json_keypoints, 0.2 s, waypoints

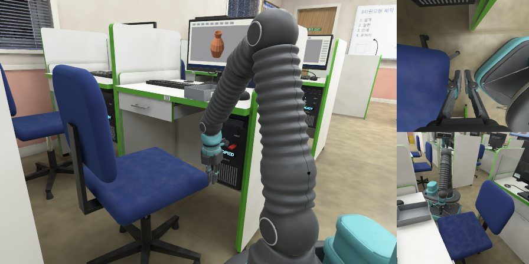R 139 -408 483, -10 -10 -99, -71 71 0, 6. Camera 335 396 954, -16 -93 -32, -99 15 4
{"arm": {"points": [150.3, -396.1, 601.7, 147.8, -417.4, 482.9, 129.4, -399.0, 482.8]}}

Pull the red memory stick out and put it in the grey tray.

{"arm": {"points": [157.1, -381.6, 672.4, 140.8, -438.6, 564.2, 100.3, -398.0, 564.1]}}
